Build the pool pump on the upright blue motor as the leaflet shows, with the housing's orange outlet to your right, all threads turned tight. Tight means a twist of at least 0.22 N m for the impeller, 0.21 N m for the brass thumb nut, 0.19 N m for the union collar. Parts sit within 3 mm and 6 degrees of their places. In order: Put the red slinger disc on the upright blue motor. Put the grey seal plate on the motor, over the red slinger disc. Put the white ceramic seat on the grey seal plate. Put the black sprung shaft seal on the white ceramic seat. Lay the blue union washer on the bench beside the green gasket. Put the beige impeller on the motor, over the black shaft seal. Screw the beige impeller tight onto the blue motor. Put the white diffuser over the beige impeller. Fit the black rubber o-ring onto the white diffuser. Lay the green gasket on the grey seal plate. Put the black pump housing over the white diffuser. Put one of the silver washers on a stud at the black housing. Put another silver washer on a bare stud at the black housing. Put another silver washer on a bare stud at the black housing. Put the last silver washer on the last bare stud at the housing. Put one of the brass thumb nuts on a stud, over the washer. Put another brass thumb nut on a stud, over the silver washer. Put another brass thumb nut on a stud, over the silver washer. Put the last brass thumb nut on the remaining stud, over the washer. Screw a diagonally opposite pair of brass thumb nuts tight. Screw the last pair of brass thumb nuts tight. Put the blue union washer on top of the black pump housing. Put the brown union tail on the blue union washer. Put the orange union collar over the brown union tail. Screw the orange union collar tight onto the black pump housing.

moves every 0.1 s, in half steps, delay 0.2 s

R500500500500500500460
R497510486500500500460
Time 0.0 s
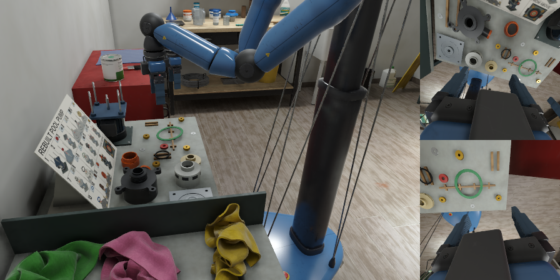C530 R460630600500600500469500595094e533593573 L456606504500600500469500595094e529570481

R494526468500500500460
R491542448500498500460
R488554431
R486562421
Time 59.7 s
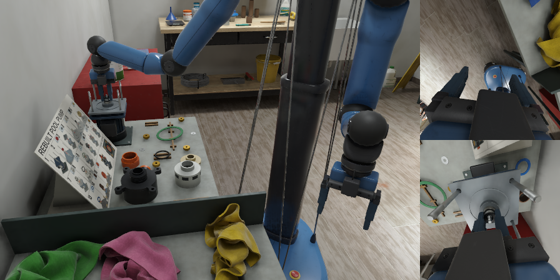C530 R390636570499600509401500483023e466587543 L579637394496599489414502551094e610605470

R500500500500500500500
hold
hold
hold
R498500500500500500540
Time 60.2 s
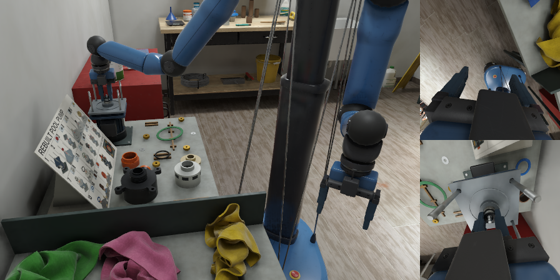C530 R390636570499600509401500483023e466587543 L579636394496599489414502551094e610605470

R498500500500500500540
R498500500500500500540
R498500500500500500540
R500500500500500500534
hold
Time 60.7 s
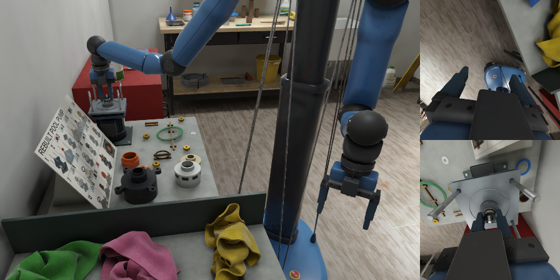C530 R389636570499600509401501483050e466587543 L579636394496599489414502551094e610605470

hold
hold
hold
R500486500500500502500
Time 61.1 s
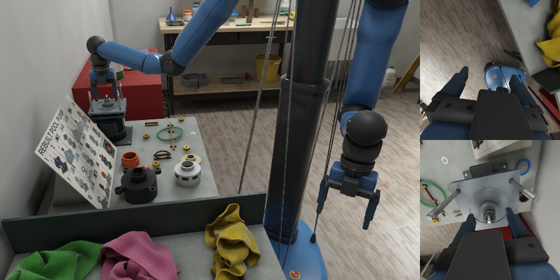C530 R390636570499600509401501483070e466587543 L579637394496599489414502551094e610605470

R500468502500500504500
R500448502502500508500
R498432500505500512500
R498424500505500512500
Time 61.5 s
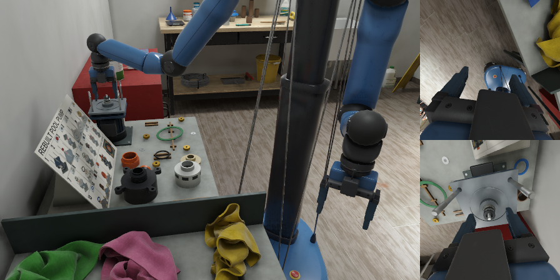C530 R389631571497600509401498483070e467588543 L579637394496599489414502551094e610605470

R498424502505500512500
R496434502505500512500
R498448500503498510500
R498470500
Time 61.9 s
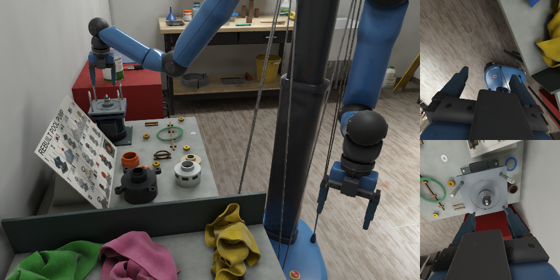C530 R389613571486598513402488483070e467588542 L579637394496599489414502551094e610605470

hold
hold
R500500500
B500497499
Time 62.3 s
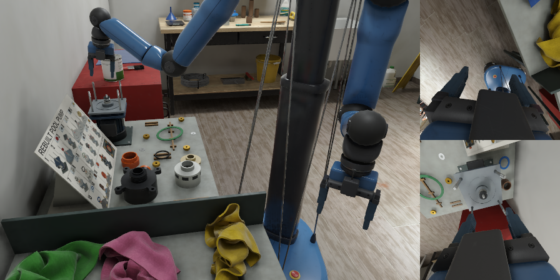C530 R389609571484598513403486482070e467587542 L579637394496599489414502551094e610605470

B499489497
B498480496
B497472494
B496465492
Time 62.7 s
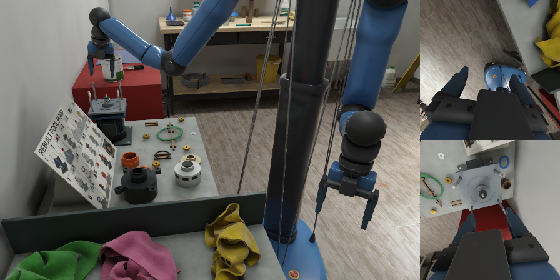C530 R387608573483598514403486482070e463587546 L576637395495599489414501552094e606605472

B495460490
B495456490
B494455489
B494455490
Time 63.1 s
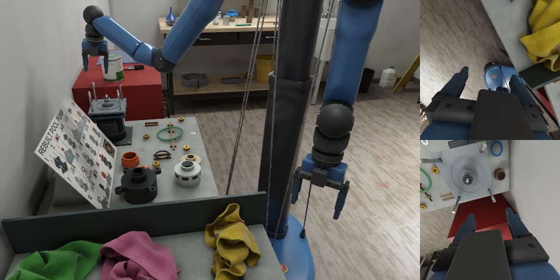C530 R375610589484598514402486485070e451587560 L560636406495599489416502554094e591605482

B495458490
B496461491
B496466492
B497472493
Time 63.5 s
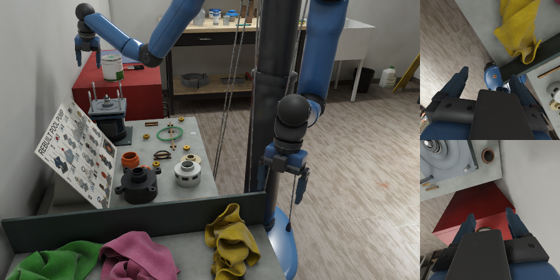C530 R361610609485598514402486488070e437587575 L539636421495599489418502557094e575605494

B498480495
B499489497
hold
hold
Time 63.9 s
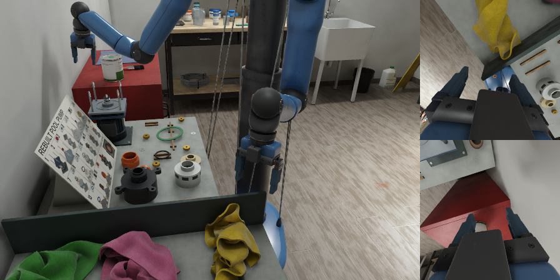C530 R354610618485598514401487490070e430587583 L529636427495599489419502558094e567605500

hold
hold
hold
hold
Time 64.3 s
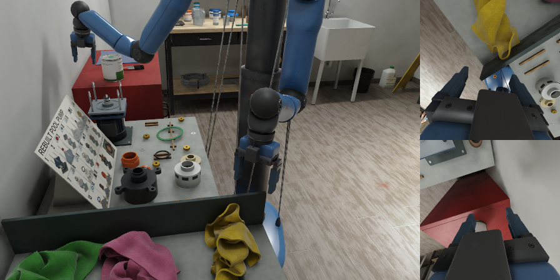C530 R355609618485598515401486490070e431587583 L530637426495599490419502558094e568605499

hold
hold
hold
R502510470496500498500
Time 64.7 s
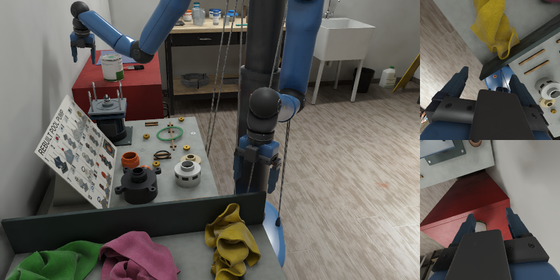C530 R355610618485598515401486490070e430587583 L530636427495599489419502558094e567605499

R503522440492502498500
R502530424490502501500
R500532418488500503500
R502534416488500499500
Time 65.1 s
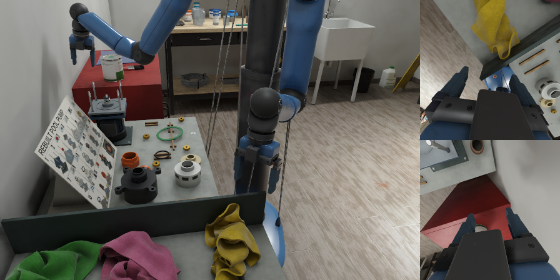C530 R355613610486598511401487491070e433590579 L530637427495599489419502558094e568605499

R506534416486502493500
R506532416486502493500
R504534414486502493500
R502534416486502495500
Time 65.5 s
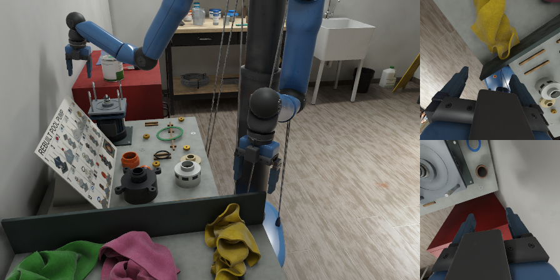C530 R356620591488599501401488494070e435592573 L530637426495599489419502558094e568605499

R502534416486502497500
R504540418486500497500
R504546424486500497500
R502554432486502497500
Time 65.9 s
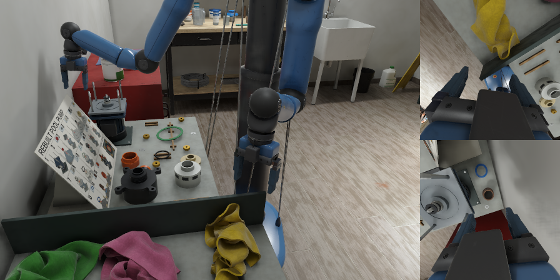C530 R357628572492599491400492496070e437594568 L530637427495599489419502558094e568605499

R503560436488502497500
R503568444488502495500
R502574454486502495500
R502578462486502497500
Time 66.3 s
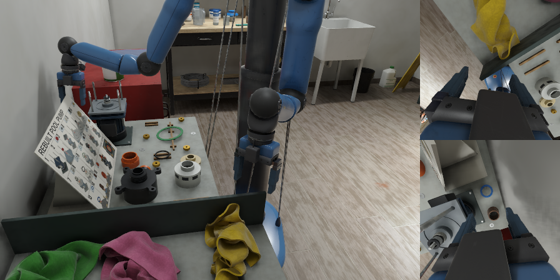C530 R357641557495598482400495498070e439595565 L530637427495599489419502558094e568605499

R502582470488502497500
R503584480488502497500
R501582486488502497500
R500572492490500499500
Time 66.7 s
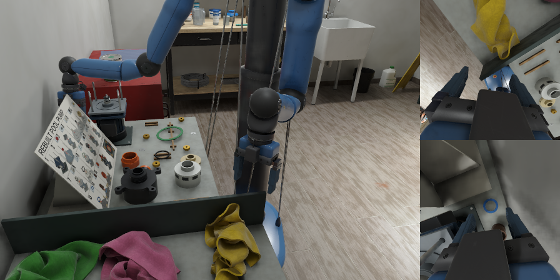C530 R358659549499596472400498499070e438594564 L530637426495599489419502558094e568605499

R500556496492500500500
R500532500
hold
hold
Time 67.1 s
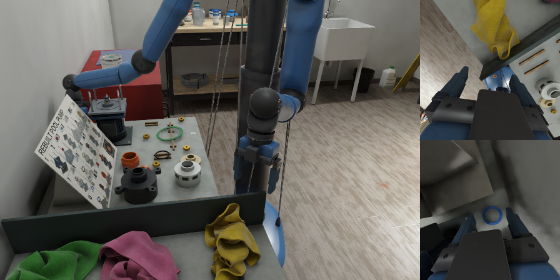C530 R358674547500594465400500500070e433592565 L530637427495599489419502558094e568605499

hold
hold
hold
R500504500500488498500
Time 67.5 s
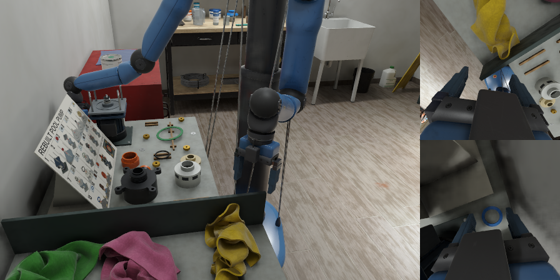C530 R358674547500594466400499500070e433592565 L530637426495599489419502558094e568605499

R500508500500476498500
R498510500500470500500
R500516502500468500500
R500526502500480500500
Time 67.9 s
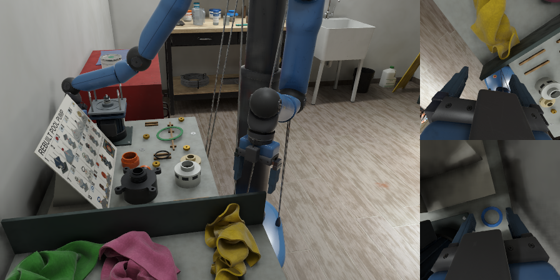C530 R358676547505594466401500485070e428588565 L530637427495599489419502558094e568605499

R500532500
R500520500
hold
hold
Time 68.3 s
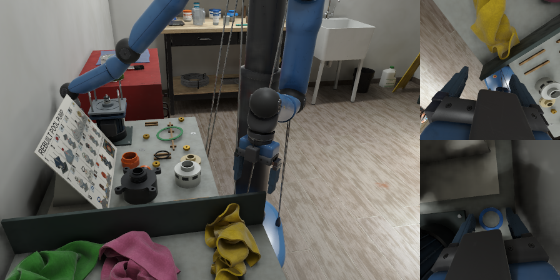C530 R358681547509594466403500476070e419581565 L530636426495599489419502558094e568605499

hold
R500504500500500500479
hold
hold
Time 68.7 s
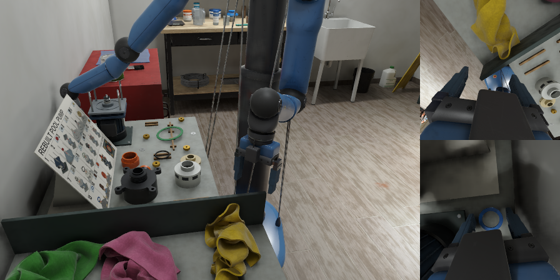C530 R358681547508594466403500476070e419581565 L530637426495599489419502558094e568605499

hold
hold
hold
hold
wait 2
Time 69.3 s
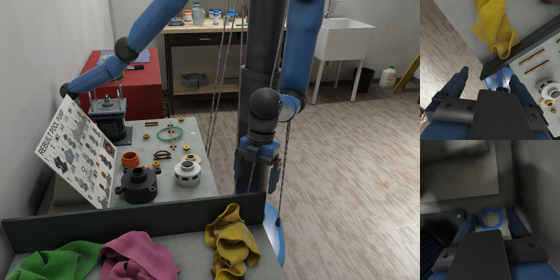C530 R358681547508594466403500476055e419581565 L530637426495599489419502558094e568605499

hold
R502504500500500500494
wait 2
R502482500
R502458500
R504438500
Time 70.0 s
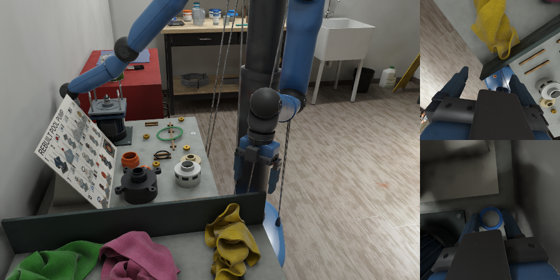C530 R358680547509594466403500476053e421583565 L530637426495599489419502558094e568605499

R504418498
R506404498
R508400498
R506402500
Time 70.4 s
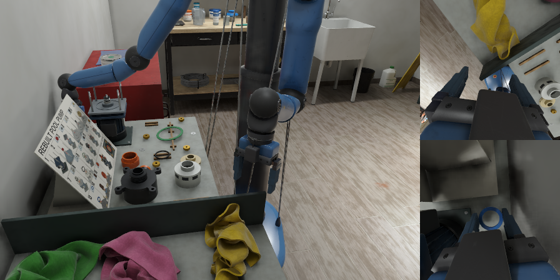C530 R358665547508594467403500476053e432591565 L530636427495599489419502558094e568605499

R504402506500498500500
R503402512500500504500
R499402516497502512500
R501402514495502520500
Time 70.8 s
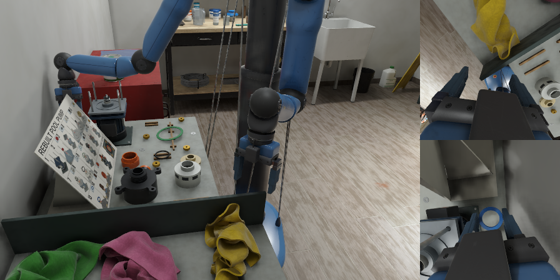C530 R359644548507594467403499475053e435593565 L530637426495599489419502558094e568605499

R512404505495504524500
R528410493493504526500
R545420480493504526500
R563436471493504522500
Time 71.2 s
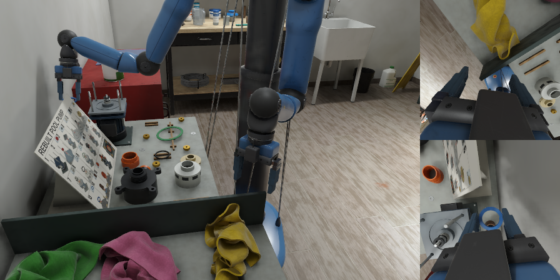C530 R360623550491593464404482478053e442596566 L530636427495599489419502558094e568605499

R576458462493502514500
R580482454492500506500
R577510448494500502500
R573534446496500496500
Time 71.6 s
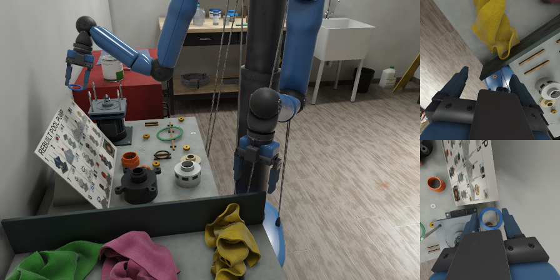C530 R376612541477588459407467481053e458602564 L530637426495599489419502558094e568605499

R571550446501496484500
R571552448505494478500
R576544452503494478500
R582534456503496480500
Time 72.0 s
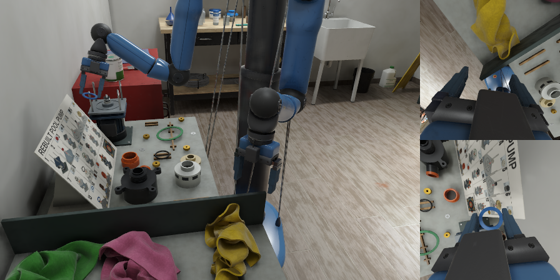C530 R390620531484590459406474480053e471605562 L530636427495599489419502558094e568605499

R586528457503496482500
R588526459503496484500
R588526459507496484500
R588528459507496484500
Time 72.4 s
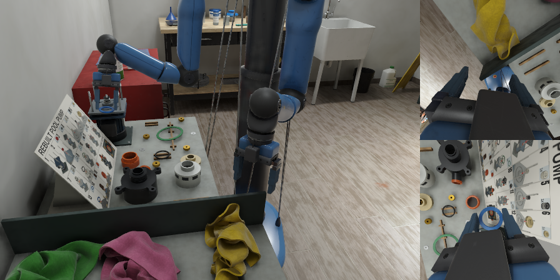C530 R409628521498592462404489476053e481605564 L530637426495599489419502558094e568605499

R584532460505496488500
R582536462504498492500
R576544462
R570554464
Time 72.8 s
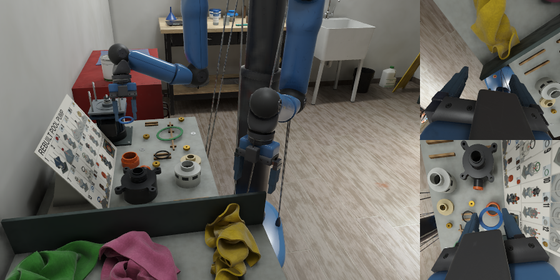C530 R428634512509594467404499474053e490604569 L530637426495599489419502558094e568605499

R561566471498498500500
R545570478
R525566485
R510552493
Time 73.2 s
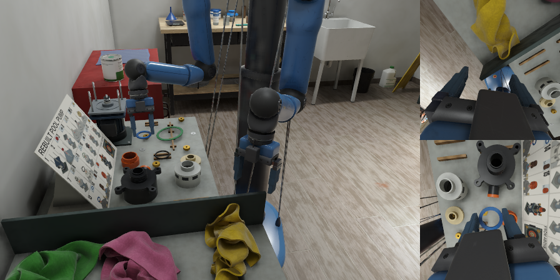C530 R443647505510594468404500473053e496603578 L530637427495599489419502558094e568605499

R502526498
R500506500
hold
hold
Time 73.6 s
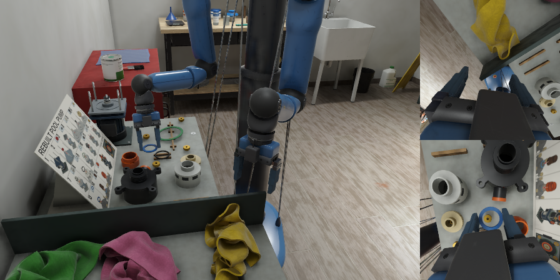C530 R445656503510594467404500473053e496602579 L530637426495599489419502558094e568605499

hold
R500500500
B500500496
B500501489
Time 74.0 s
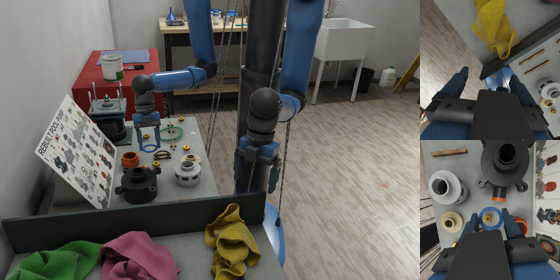C530 R445656504510594467404500473053e496602579 L530637427495599489419502558094e568605499

B499502480
B499503471
B498504462
B498504454
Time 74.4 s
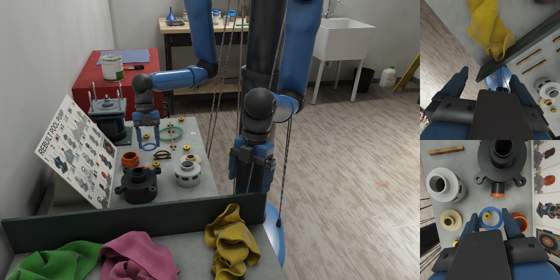C530 R443656509508594467402500478053e499602581 L524637427494599490422502563094e565605497

B498505447
B498506441
B498507435
B498507430
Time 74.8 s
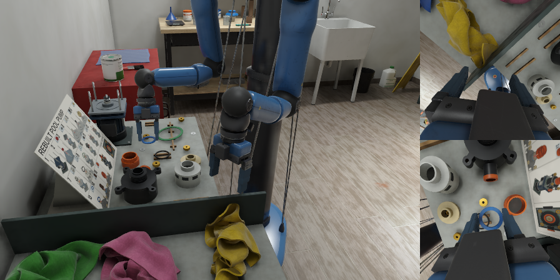C530 R440656526501594466400500497053e507602586 L504637430493599491435502576094e559605493

B498507426
B498507423
B497508421
B497508420
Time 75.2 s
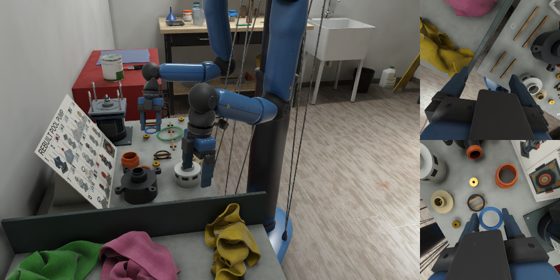C530 R440656544494594466401500517053e519602590 L484637438491599493452502588094e549605488

B497508420
B498508422
B498508424
B498507427
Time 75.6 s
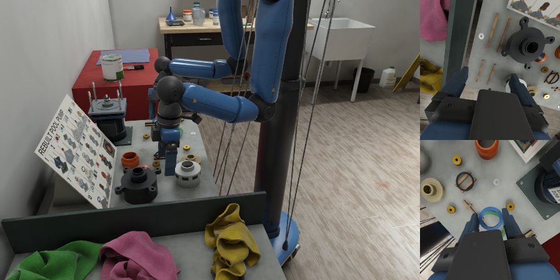C530 R446656567486594468409500540053e534602592 L462636453489599495475502597094e537605485

B498506431
B498506437
B498506443
B498505450
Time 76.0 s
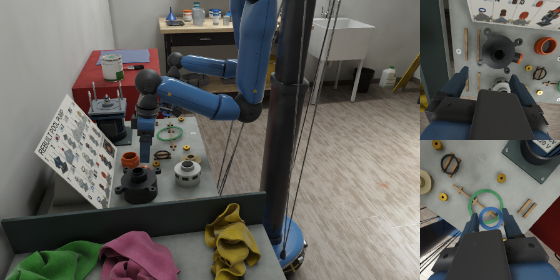C530 R455656584480594472419500559053e546602590 L446637470489599497496502600094e527605485

B498504457
B499503466
B499503474
B499502483
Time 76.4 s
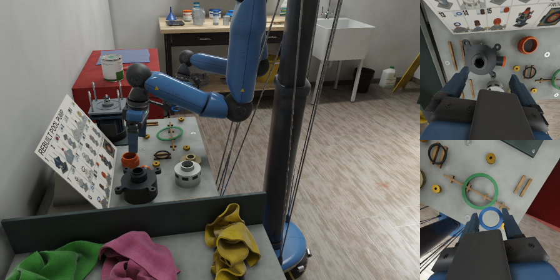C530 R462656594476594475428500569053e553602588 L439636482488599499509502600094e520605486

B500501491
hold
hold
hold
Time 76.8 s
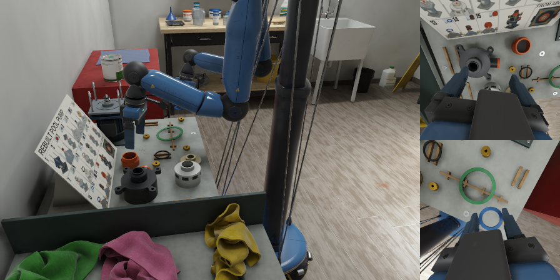C530 R464656597475594476430500572053e555602587 L437636485488599499513502599094e519605487

hold
R476510503
R448522505
R428530506
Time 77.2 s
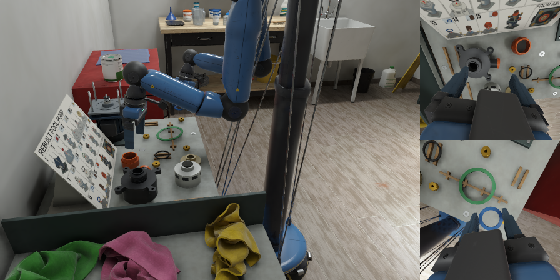C530 R461658597475594476430500572053e553603588 L437636485488599500513502599094e519605487

R418534508
R416534508
R418534508
R420536508
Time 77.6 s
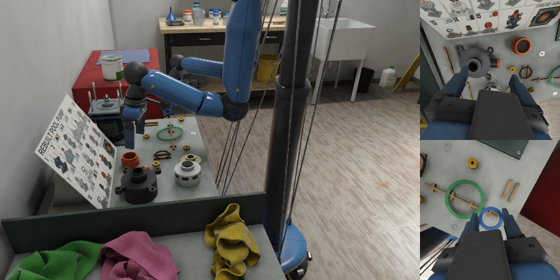C530 R443666598476594476430501572053e537605593 L437637485488599499513502599094e519605487

R426536506
R444536505
R466534504
R484520503
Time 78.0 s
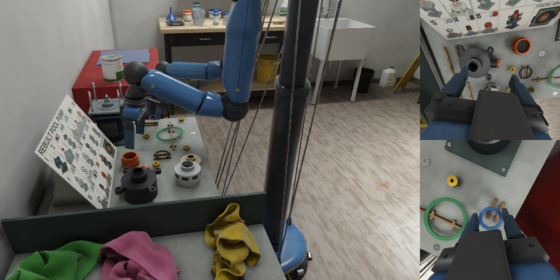C530 R429673600476594476430501572053e520604597 L437637485488599499513502599094e519605487

hold
hold
hold
R500500500
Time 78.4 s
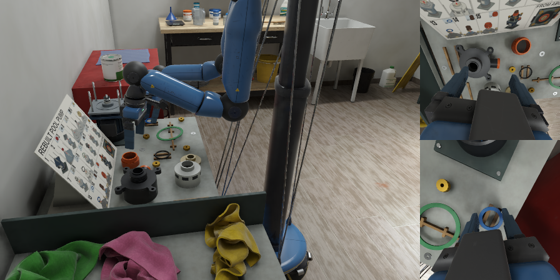C530 R427676600475594476430500572053e518604597 L437637485488599500513502599094e519605487

R500504500
R500508500
R500510500
R500510500
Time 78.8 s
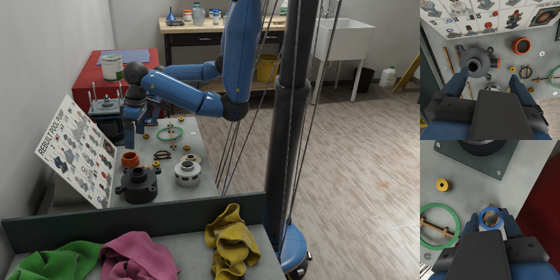C530 R427677600476594476430500572053e518604597 L437637485488599500513502599094e519605487

R500508500
R500508500
hold
hold
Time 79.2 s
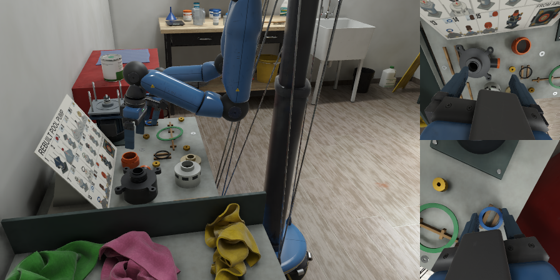C530 R427679600475594476430500572053e517603597 L437637485488599500513502599094e519605487

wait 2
R502502498500500500510 L500500500500500500462
hold
R502502500
hold
